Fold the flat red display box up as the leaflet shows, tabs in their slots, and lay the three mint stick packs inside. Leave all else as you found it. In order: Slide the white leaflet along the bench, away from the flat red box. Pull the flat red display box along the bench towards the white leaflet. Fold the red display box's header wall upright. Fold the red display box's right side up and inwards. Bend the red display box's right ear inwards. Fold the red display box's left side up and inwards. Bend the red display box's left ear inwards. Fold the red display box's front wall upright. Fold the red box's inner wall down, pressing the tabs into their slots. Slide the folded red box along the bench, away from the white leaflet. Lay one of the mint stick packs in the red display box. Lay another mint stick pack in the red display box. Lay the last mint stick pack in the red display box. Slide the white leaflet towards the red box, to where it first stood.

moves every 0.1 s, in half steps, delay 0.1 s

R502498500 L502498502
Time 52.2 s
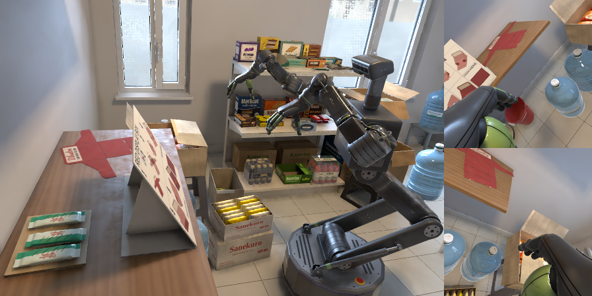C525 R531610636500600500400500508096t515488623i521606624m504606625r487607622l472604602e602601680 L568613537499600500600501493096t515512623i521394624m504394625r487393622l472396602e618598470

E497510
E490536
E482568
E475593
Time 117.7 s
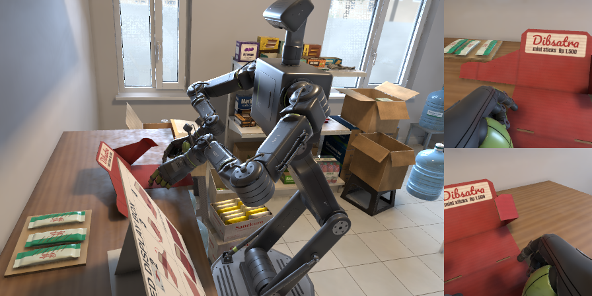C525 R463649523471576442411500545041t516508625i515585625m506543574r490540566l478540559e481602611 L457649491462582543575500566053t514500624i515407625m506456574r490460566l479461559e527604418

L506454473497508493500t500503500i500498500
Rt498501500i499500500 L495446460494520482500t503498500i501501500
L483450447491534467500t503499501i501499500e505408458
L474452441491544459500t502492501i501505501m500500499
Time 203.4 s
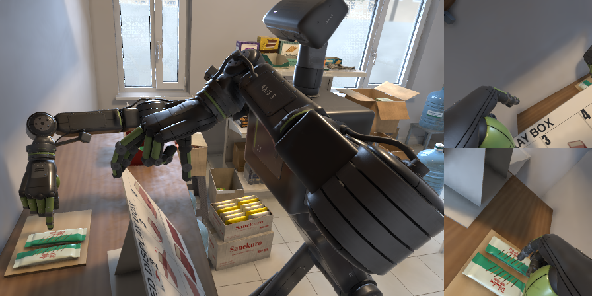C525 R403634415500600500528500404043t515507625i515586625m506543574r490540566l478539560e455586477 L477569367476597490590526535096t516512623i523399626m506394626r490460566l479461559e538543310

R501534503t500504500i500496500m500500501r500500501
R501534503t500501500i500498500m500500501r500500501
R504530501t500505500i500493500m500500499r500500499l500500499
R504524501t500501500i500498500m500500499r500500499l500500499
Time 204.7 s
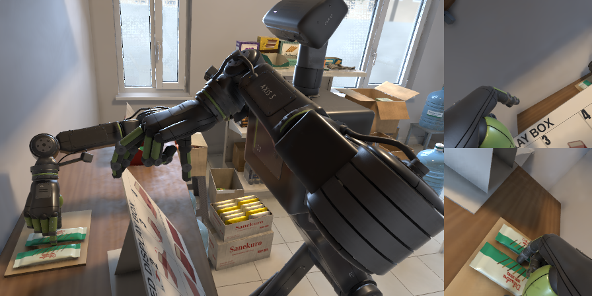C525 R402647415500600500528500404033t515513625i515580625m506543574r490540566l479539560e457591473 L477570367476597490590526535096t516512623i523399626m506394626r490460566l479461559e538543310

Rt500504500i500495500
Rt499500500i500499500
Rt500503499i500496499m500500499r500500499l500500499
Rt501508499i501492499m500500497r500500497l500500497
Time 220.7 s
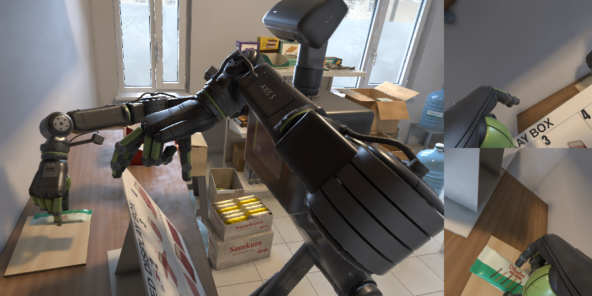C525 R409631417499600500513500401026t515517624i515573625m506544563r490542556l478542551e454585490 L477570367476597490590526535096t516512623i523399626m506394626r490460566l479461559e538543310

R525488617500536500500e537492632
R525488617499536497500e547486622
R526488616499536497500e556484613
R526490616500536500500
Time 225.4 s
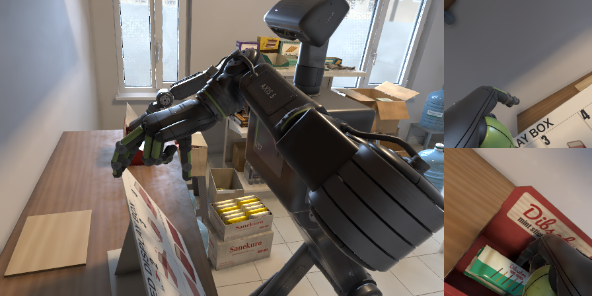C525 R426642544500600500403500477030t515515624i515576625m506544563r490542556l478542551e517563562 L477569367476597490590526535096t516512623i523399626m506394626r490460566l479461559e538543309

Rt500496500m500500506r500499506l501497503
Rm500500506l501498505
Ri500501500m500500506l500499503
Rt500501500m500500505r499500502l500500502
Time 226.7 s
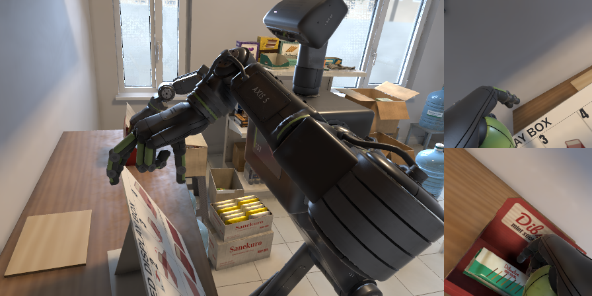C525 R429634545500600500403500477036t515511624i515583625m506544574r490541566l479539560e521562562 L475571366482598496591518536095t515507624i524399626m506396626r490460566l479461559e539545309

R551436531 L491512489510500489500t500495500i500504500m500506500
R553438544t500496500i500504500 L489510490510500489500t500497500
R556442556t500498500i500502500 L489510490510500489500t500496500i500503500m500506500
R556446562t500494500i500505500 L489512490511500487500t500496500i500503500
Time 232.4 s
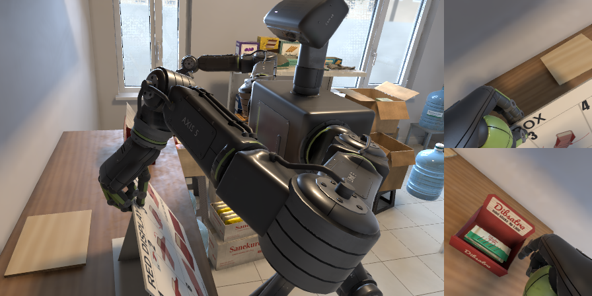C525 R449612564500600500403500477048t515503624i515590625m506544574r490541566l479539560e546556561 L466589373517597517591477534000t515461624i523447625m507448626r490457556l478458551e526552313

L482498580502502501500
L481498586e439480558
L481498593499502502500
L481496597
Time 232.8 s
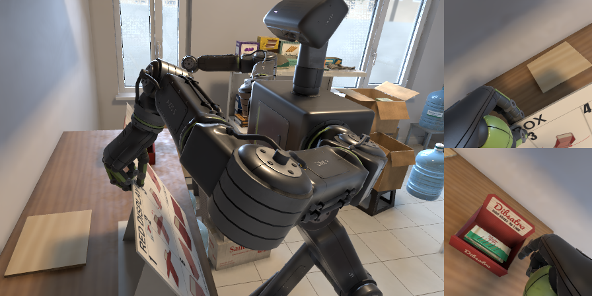C525 R449612564500600500403500477048t515503624i515590625m506544574r490541566l479539560e546556561 L462589391518597518592477533000t515461624i523447625m507448626r490457556l478458551e513549323

L481496599
L479498598502502501500
L479498596t503484494m498513493
L480498594e461486588
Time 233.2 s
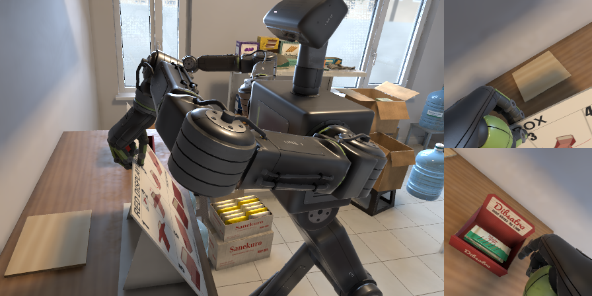C525 R449612564500600500403500477048t515503624i515590625m506544574r490541566l479539560e546556561 L457589413518597517592478532000t515461624i523447625m508448626r490457556l478458551e500546341

L481496593501502503500
L481496591
L483496585500502500500i500503499m496514492e484478587
L486496577e492472584
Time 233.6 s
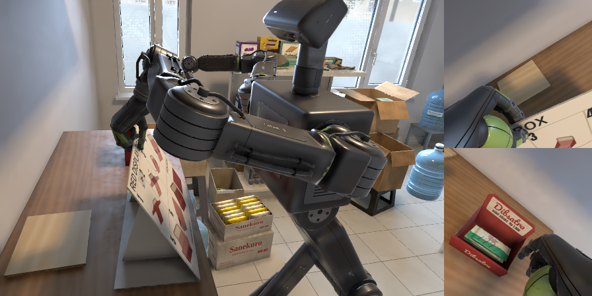C525 R449612564500600500403500477048t515503624i515590625m506544574r490541566l479539560e546556561 L452589433518597517593478530000t516461624i523448624m509448626r490457556l478458551e493545359

L486496569e494486576
L489498561t504484494m501512494e494500570
L490498551e495504559
L493496542501500503500e499502550
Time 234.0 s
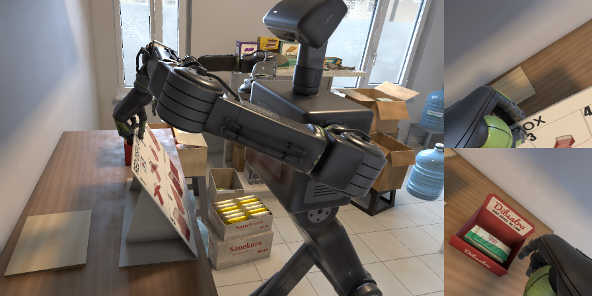C525 R449612564500600500403500477048t515503624i515590625m506544574r490541566l479539560e546556561 L449589449519597516593477530000t514461624i524447625m505448626r490457556l478458551e491541376

L495498528m497514492
L497498516
L500496506
Lt504484494m500513493
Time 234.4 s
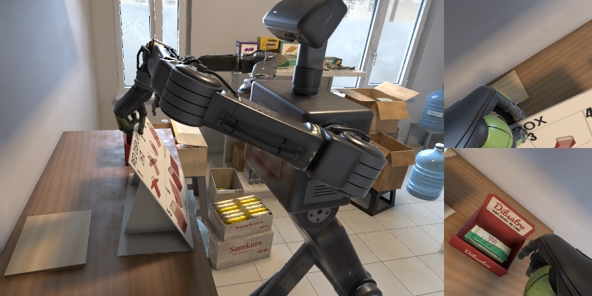C525 R449612564500600500403500477048t515503624i515590625m506544574r490541566l479539560e546556561 L447589456518597517593478529000t514461624i524447625m505447626r490457556l478458551e491542383

L503496497500500500500
hold
Lt503488496i499503499m498510495
Lt500496499i500501500m499504499
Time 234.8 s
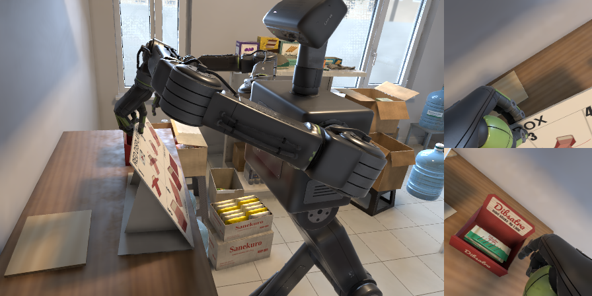C525 R449612564500600500403500477048t515503624i515590625m506544574r490541566l479539560e546556561 L447589456518597517593478529000t515461624i524447625m508448626r490457556l478458551e491542383

L503498499t499501500i500499500m499499500
Lt500503500i500497500m500497500
Lt500505500i500495500m500495499
Lt500517500i501483500m500484499r500502503l500501504
Lt500523500i500475500m499472497r500502506l500501503
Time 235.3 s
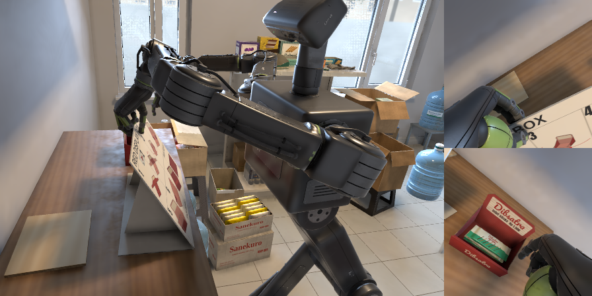C525 R449612564500600500403500477048t515503624i515590625m506544574r490541566l479539560e546556561 L447589457518597517593478529005t515464624i524444625m507444627r490457556l478458551e491542383

Li500481500m499479499r500501504l501502506
Li499490500r500500502l501500503
Lm500499500r500500502l500500503
Ll500500502
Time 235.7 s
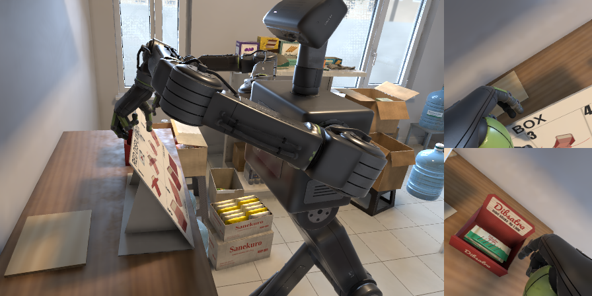C525 R449612564500600500403500477048t515503624i515590625m506544574r490541566l479539560e546556561 L447589457518597517593478529051t515486624i524421625m506419625r490459561l478460556e491542383

Lr500500502
L503494497t500502500i500497500m500498500r500500502
L503478490498506506500r500500502l501500501
L505460485498512512500t500505500i500495500m500495500r500500502
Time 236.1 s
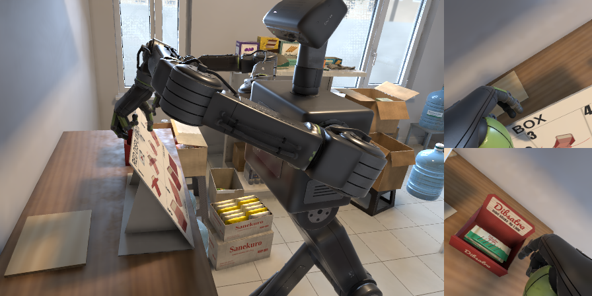C525 R449612564500600500403500477048t515503624i515590625m506544574r490541566l479539560e546556561 L447589457518597517593478529053t515487624i523419625m506419625r490459563l478460558e491542383

L509450478498514514500
L516452469494514517500t500505500i500495500m500495500r500501501l500501501e519458468
L533460456495508522500t500504500m500496500r500501501e524452453
L552472443495502523500t500505500i500496500m500495500e528456440
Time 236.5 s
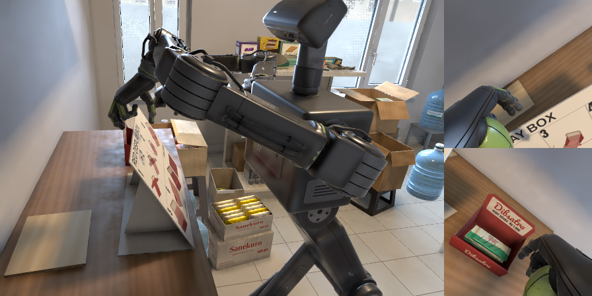C525 R449612564500600500403500477048t515503624i515590625m506544574r490541566l479539560e546556561 L448579452509599513597488521063t515492624i524414625m506414625r490459565l479461559e494535377

L565482435495498523500i500497500e530462438
L568486432495498523500
R503496499 L570488432495498522500
L572492433496498520500
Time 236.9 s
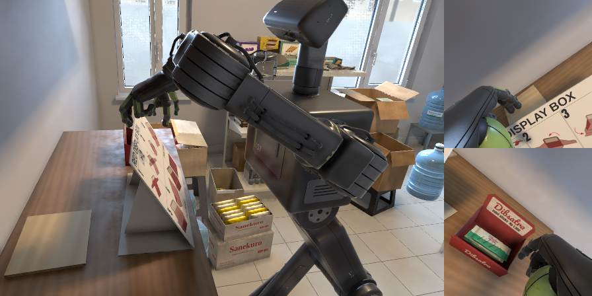C525 R449611564500600500403500477048t515503624i515590625m506544574r490541566l479539560e546556561 L460575439491599509598507520072t515497624i524410625m506409625r490460566l479461560e500527363

L575496432496498520500
L569496436496498518500
L543498459497498510500
L515498486
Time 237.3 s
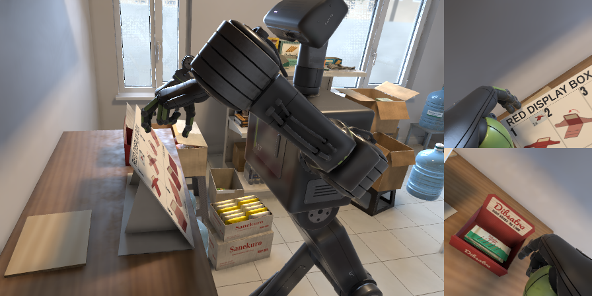C525 R449611564500600500403500477048t515503624i515590625m506544574r490541566l479539560e546556561 L474574425475597506595523521073t515497624i524410625m506409625r490460566l479461560e508522351

hold
hold
hold
hold
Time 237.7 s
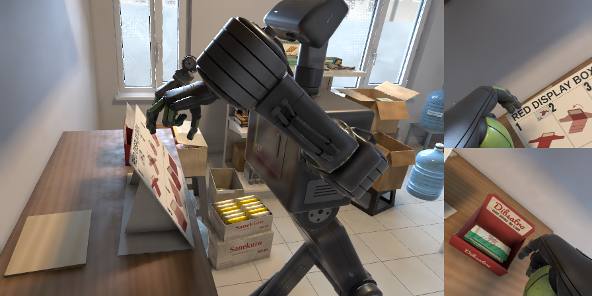C525 R449612564500600500403500477048t515503624i515590625m506544574r490541566l479539560e546556561 L476574424474597505595524522073t515497624i524410625m506409625r490460566l479461560e509522350

L502500494
Le503494503
hold
L501498498
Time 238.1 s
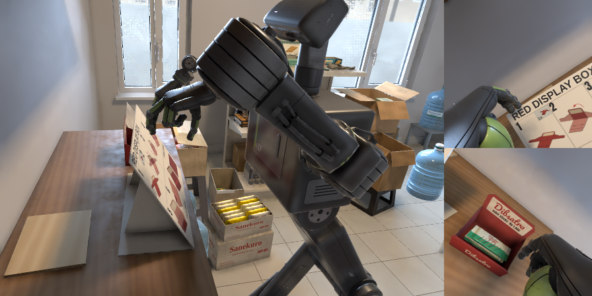C525 R449611564500600500403500477048t515503624i515590625m506544574r490541566l479539560e546556561 L476574423475597505595524522073t515497624i524410625m506409625r490460566l479461560e509521350

hold
hold
hold
hold
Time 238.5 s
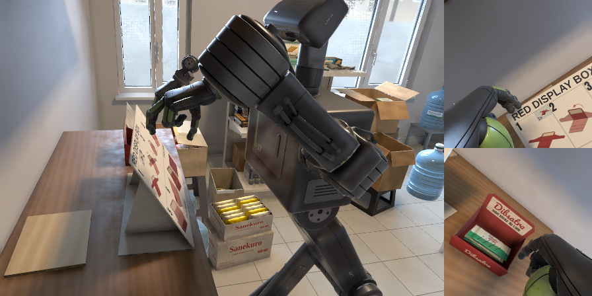C525 R449611564500600500403500477048t515503624i515590625m506544574r490541566l479539560e546556561 L476574423475597505595524522073t515497624i524410625m506409625r490460566l479461560e510521350

hold
hold
hold
hold
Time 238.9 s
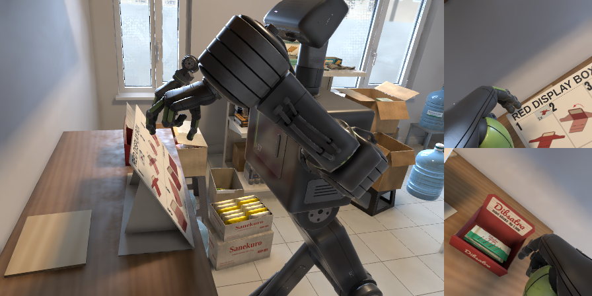C525 R449611564500600500403500477048t515503624i515590625m506544574r490541566l479539560e546556561 L476574423475597505595524522073t515497624i524410625m506409625r490460566l479461560e510521350

done
